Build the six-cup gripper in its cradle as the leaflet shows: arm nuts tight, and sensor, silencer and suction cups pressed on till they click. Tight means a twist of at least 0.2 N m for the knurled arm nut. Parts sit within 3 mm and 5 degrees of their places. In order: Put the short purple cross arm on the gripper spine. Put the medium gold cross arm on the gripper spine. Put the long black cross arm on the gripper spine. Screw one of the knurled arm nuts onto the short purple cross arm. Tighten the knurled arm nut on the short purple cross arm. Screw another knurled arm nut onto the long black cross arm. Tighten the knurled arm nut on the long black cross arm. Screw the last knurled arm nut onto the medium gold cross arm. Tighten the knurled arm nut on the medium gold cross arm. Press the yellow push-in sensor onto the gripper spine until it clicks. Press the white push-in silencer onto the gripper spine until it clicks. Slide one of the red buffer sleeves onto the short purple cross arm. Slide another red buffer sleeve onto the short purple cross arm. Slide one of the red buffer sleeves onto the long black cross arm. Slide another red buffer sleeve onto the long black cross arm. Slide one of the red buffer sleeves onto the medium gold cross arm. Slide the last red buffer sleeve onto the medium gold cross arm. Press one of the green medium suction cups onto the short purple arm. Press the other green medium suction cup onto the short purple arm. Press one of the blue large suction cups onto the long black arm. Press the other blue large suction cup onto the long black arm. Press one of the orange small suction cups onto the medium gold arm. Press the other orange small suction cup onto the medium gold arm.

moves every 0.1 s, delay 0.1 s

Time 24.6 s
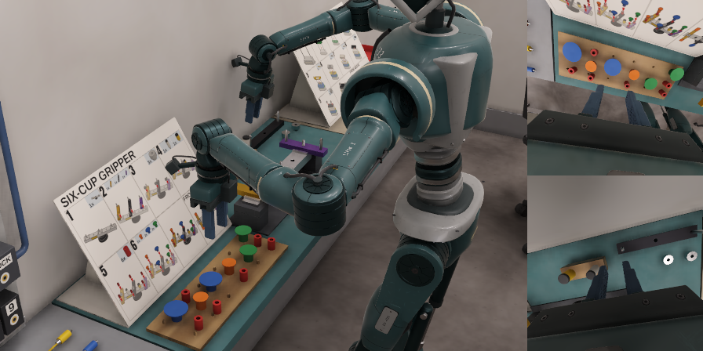C531 R489736720484598509547500588024e567665739 L474722563500600500544500590040e523670505

R494528518
R497522508
R499515503
R500508500
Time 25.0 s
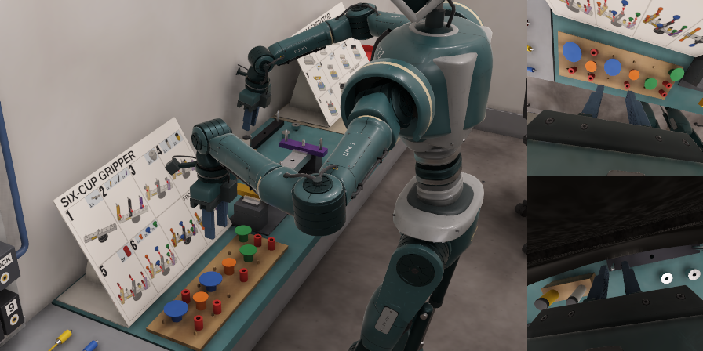C531 R487745727482598510547500588024e567670739 L474722563500600500544500590040e523670505

hold
hold
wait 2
R500503497
R500508494500500501500
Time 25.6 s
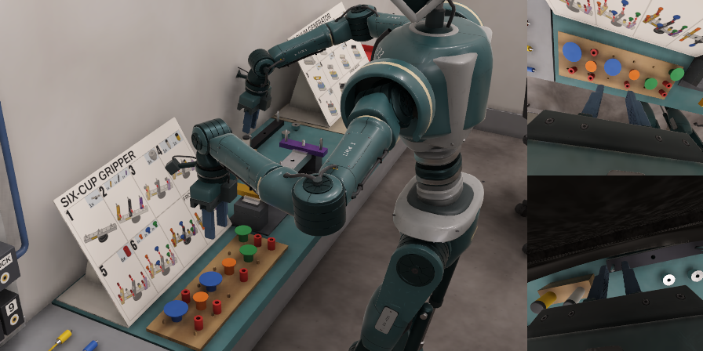C531 R487747727482598510547500588024e567671738 L474722563500600500544500590040e523670505

R500514494
R500517497
R500518499
R499516499
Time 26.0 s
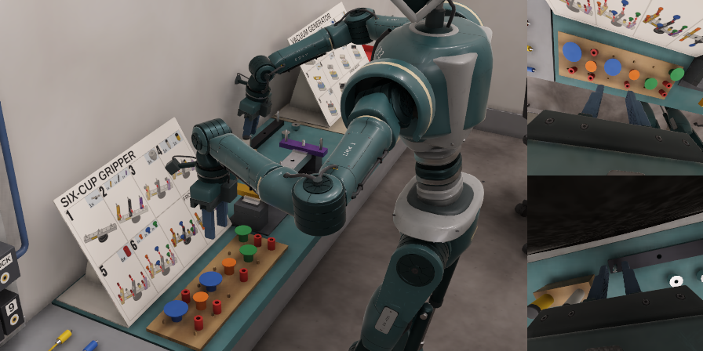C531 R487752726481598510547500588024e566674737 L474722563500600500544500590040e523670505

R499511500
R500507500
R500504500
R500503500
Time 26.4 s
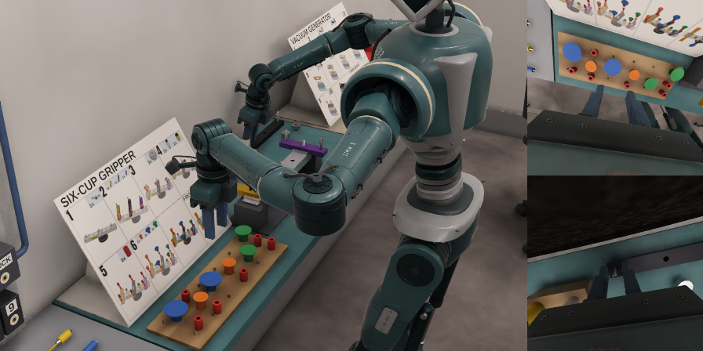C531 R487757725481598510547500588024e566676736 L474722563500600500544500590040e523670505

hold
hold
R500500500500500500476
hold
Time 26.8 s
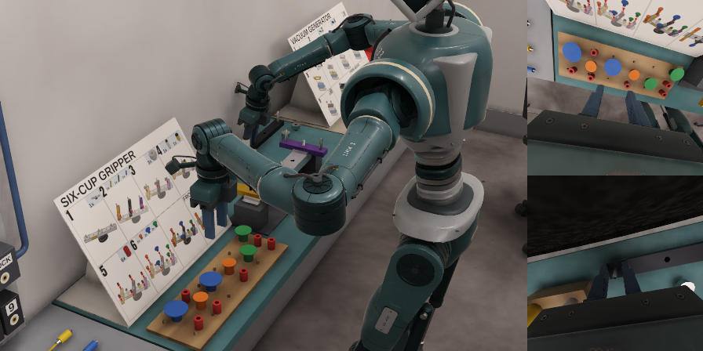C531 R487758725481598510547500588024e565677736 L474722563500600500544500590040e523670505

hold
hold
hold
hold
